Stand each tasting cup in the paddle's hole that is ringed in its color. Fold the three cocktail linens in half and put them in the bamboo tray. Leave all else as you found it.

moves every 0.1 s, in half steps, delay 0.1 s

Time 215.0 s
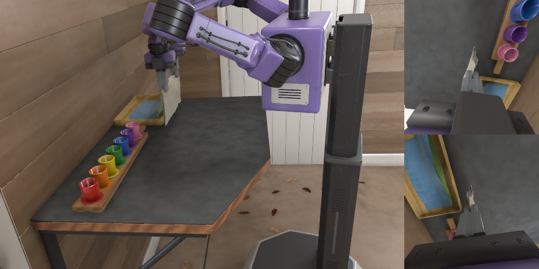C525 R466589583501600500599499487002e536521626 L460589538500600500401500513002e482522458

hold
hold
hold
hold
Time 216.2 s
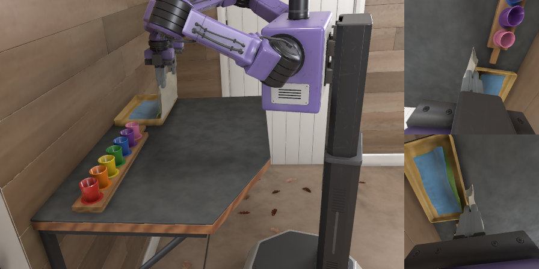C525 R462589596493600501599507487002e540522632 L456589552493600500401493513002e480521471

R479496574503500512500 L479496574503500514500
R477496573501500512500 L479498574501500512500
R473496573501500512500 L475498573501500512500
R467498570501500514500 L469498569501500514500
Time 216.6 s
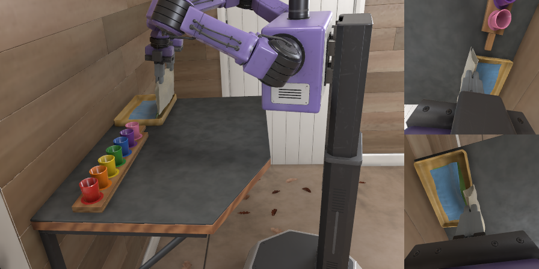C525 R458588609486599502598514488002e544525638 L452588565486599501402486513002e480521483

R456500561504500516500 L456498561504500516500
R445500550504500516500 L445500550504500516500
R433500537504500516500e475526490 L433500537504500516500
R426502527502500516500 L427502529504500516500
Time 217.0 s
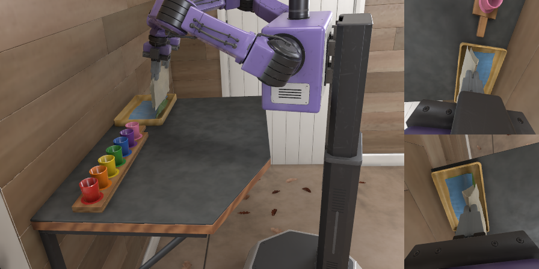C525 R451588620477597503597523488002e544527640 L446588576477597502403477512002e481523495

R424504524502500516500 L422502524502500518500
R422502524502500518500 L422502524502500518500
R424502524502500518500 L424504522502500516500
R424502522502500518500 L424504522504500516500
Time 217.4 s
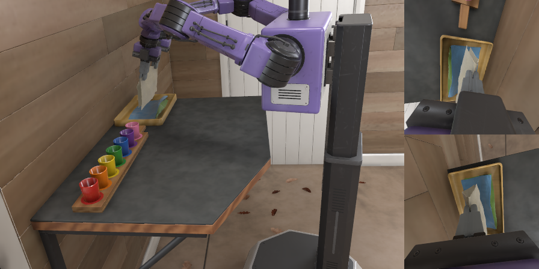C525 R438589625469595504594531488002e538532637 L433589581469595503406468512002e482528502

R424508520502500516500 L424508522504500516500
R425516518504500516500 L426516520502500518500
R437526514504500516500 L435528515502500516500
R449534509503500514500 L449536511501500514500
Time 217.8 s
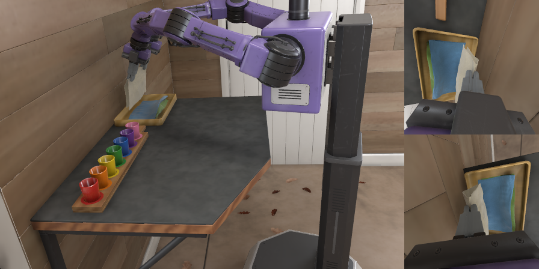C525 R425590629460592505591540489002e531537631 L420590585460592505409460511002e483534510

R464534506501500512500 L464536506501500510500
R476530502 L478530504501500508500
R488518501 L488518499
R494508499500500502500
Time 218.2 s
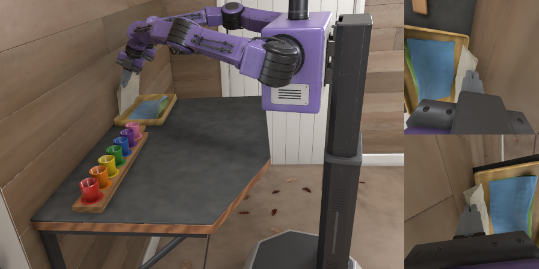C525 R418596631454589506588546489002e527543627 L412596586454589505412454511002e484541514

R500500498 L498500498
hold
hold
R500500500
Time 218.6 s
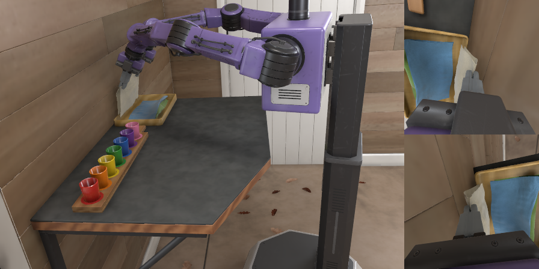C525 R417597631453588506588547489002e526543626 L411597586453588505412453511002e483542514

hold
hold
hold
hold
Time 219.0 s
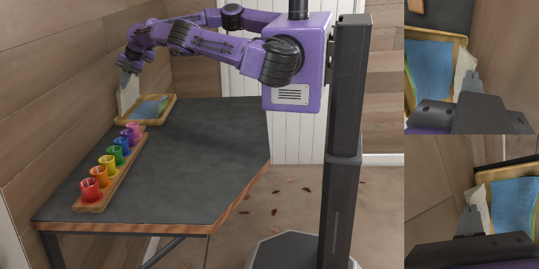C525 R417597631453588506588547489002e526544626 L411597586453588505412453511002e483542514

hold
hold
hold
hold
R504506500500500502500 L504506500500500502500
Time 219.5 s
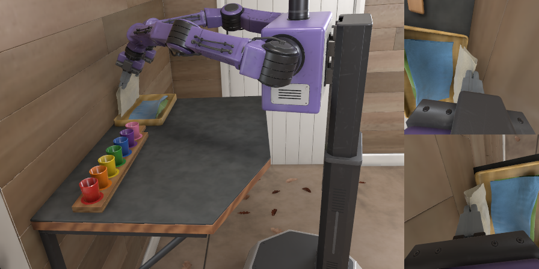C525 R417597631453588506588547489002e526544626 L411597586453588505412453511002e483542514

R506512497 L508514499
R512522497501500506500e515500529 L512522499500500504500
R516526496501502506500e522504534 L516526498503502506500
R522528498499500508500e524498540 L520528498501502506500
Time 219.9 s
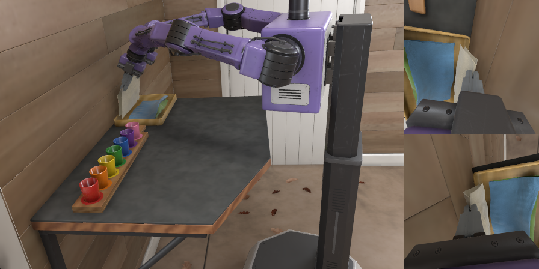C525 R418599631452587506587549489002e527543628 L412599586452588506413452511002e483541513

R524528498499500506500e525494534 L524528498501500506500
R526526497501500506500e527492531 L526526497501500506500
R528524495501500506500e525492530 L528524495501500506500
R528524495501500506500 L528524495501500506500
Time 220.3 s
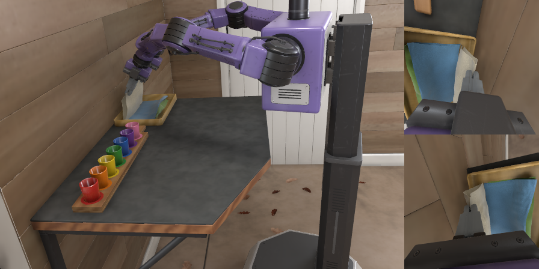C525 R422604630448585506585552489002e532543635 L417604586449586506415448511002e481540509

R528524495501500506500 L528524495501500506500
R530524497501500506500 L528524497501500506500
R528524497501500506500 L528524495501500506500
R528524497501500506500 L528524497501500506500
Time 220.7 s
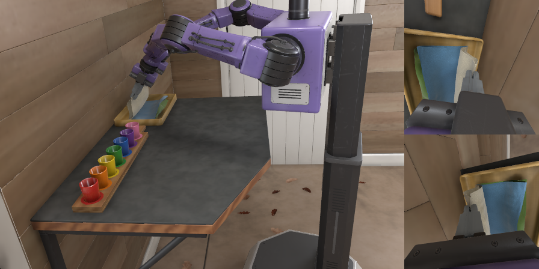C525 R427609629445583507583555489002e536541639 L421609585445584507417445511002e480538507

R528524497501500506500 L528524495501500506500
R528524495501500506500 L530524497501500506500
R530524495501500506500 L530524495501500506500
R528524495 L530524497501500506500
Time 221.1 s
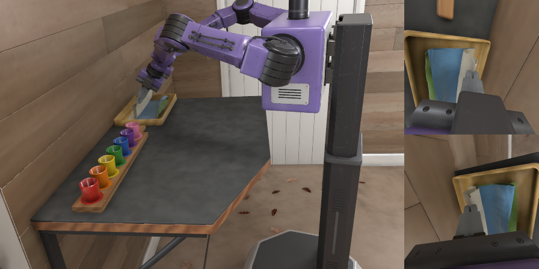C525 R432613629442581507580558490002e540540642 L426613585442581507419442510002e480537506

R528524497501500506500 L528524497501500506500
R528524497501500506500 L528524497501500506500
R530524495501500506500 L528524497501500506500
R530522495501500506500e520508518 L528522495501500506500
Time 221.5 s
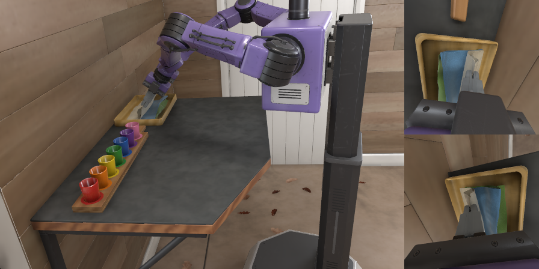C525 R437617628439579507578561490002e543539645 L431617584439579507421439510002e481536506

R530522495501500508500 L530520495501500508500
R528520497501500508500 L528518495501500508500
R526516497501500508500 L528514497501500508500
R522510498501500506500 L522512498501500506500
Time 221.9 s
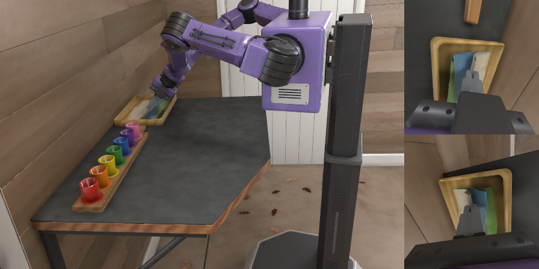C525 R442621628436576508576565490002e547540648 L436621583436576508424435510002e481536507

R516506496501500506500 L518508498500500504500
R510502499
L504502500500500502500
hold
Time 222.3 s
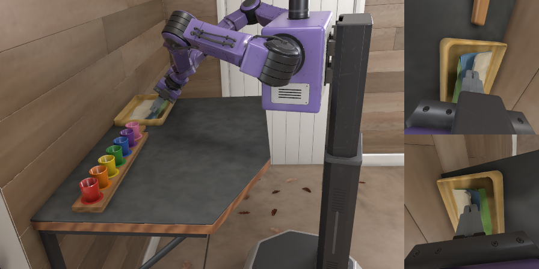C525 R444622627433574508573567490002e550542650 L439622583434575508426434510002e482536508

hold
hold
R500500498500500500517 L500500498500500500517
hold
R500500500
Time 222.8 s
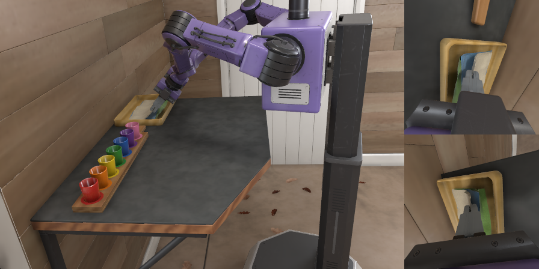C525 R444622627433574508573567490013e550542650 L439622583434574508426433509007e482536508

hold
hold
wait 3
R506492497 L506492499
R512486497 L514484499
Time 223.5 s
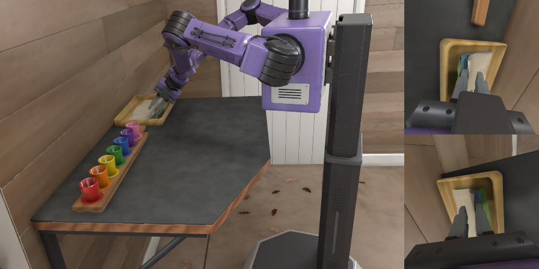C525 R444622627433574508573567490019e550542650 L439622583434574508426433510019e482536508

R522476496 L522474498
R528470497502498500500 L530468497
R532466495 L532466497
R532464497502498498500 L534464495
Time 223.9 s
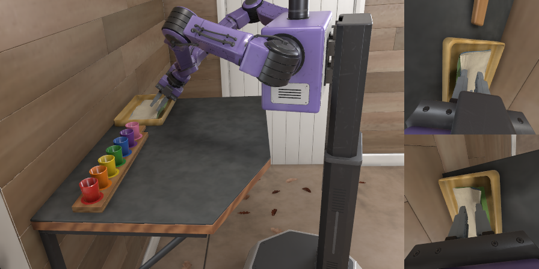C525 R447619627433574508573567490019e553540652 L442619583434574508426433509019e483532508

R534466495499500492500 L534466497499500494500
R534468497499500488500 L534466497499500488500
R536468494498500484500 L536468494498500484500
R536470494498500484500 L536468494498500484500
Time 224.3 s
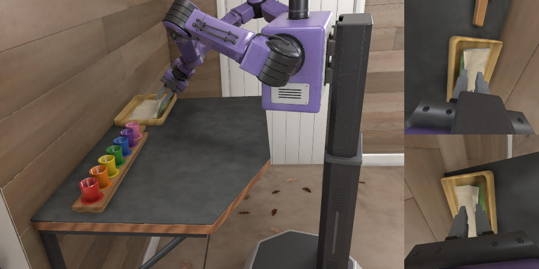C525 R453613626436576508576565491019e558535653 L448613582436576508424435510019e484527506

R534470495498500484500 L534472495499500486500
R532474495497500486500e520488504 L530474497499498486500
R524478498499500490500 L524478498499500488500
R518484498499500492500 L520484498
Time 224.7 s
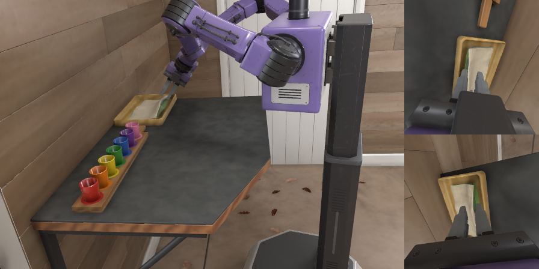C525 R459608625442581507581558491019e562531653 L453608581442581508420441510019e484524502

R510490499 L512490497500500496500
hold
hold
hold
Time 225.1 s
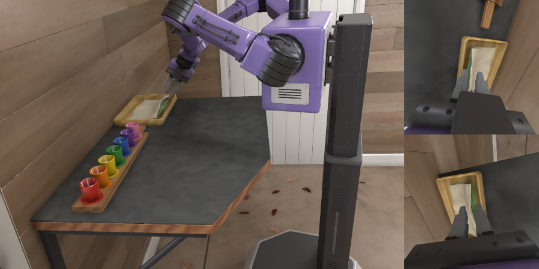C525 R462605625446584507583555490019e563530653 L456605581446584507417445510019e484523501

R516496498499500494540 L513496491499500494540
R532492495499500488540 L530492477499500488540
R555486490498502480540 L550486461496500478540
R571482485495502474535 L565482447495500474535
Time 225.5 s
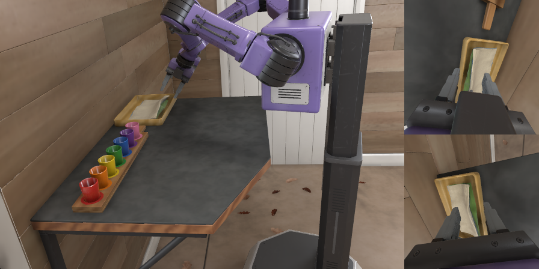C525 R463605625447585506584553490048e565530654 L457605580447585507416447510049e484522499

R579478484495500470500 L575480442495500470500
R581478484495500468500e532486503 L576480440495500470500
R581478486497500468500e528488501 L576480440495500468500
R581480486497500468500 L573480442495500468500
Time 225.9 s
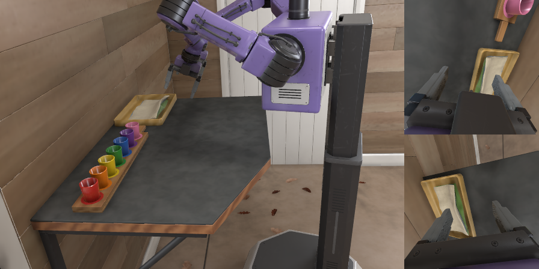C525 R476601622462592504592538489094e570526654 L470601570462593505408462511094e482519490

R567482487497500474500 L561482452497500474500
R549488489498500480500 L545488463496500480500
R528494495 L526494479
hold
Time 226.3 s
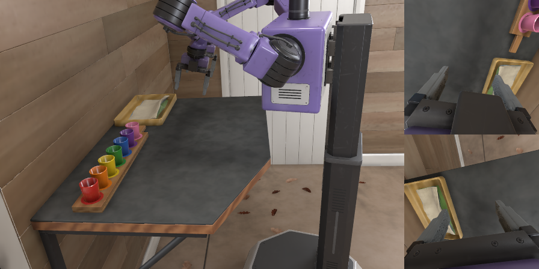C525 R489598620477597503597523488094e574524654 L481598561477597503403477512094e481519481

L502500500500500498500
R500500500
L500500500
hold
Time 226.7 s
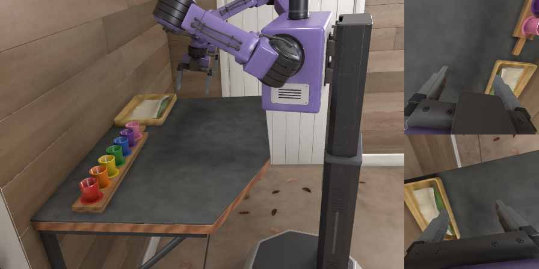C525 R490598620479598503597521488094e575524654 L482598560480598502403480512094e481519480

hold
hold
hold
hold
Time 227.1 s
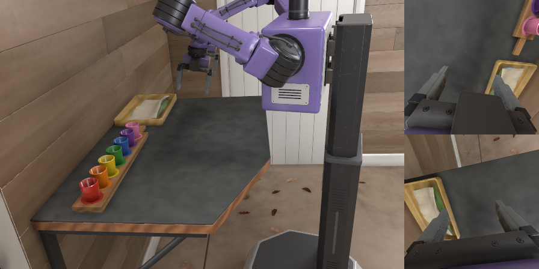C525 R490598620479598503597521488094e575524654 L482598560480598502403480512094e481519480

hold
hold
hold
hold
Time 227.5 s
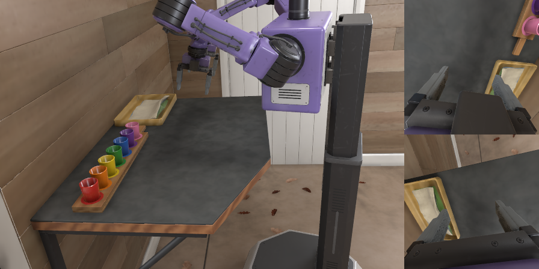C525 R490598620479598503597521488094e575524654 L482598560480598502403480512094e481519480

hold
hold
hold
hold
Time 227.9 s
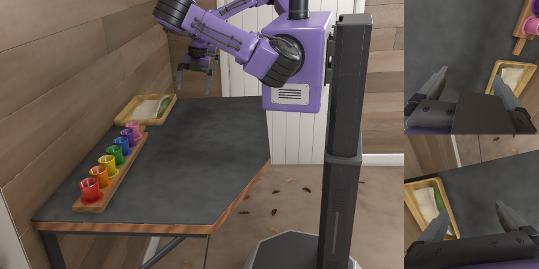C525 R490598620479598503597521488094e575524654 L482598560480598502403480512094e481519480

done
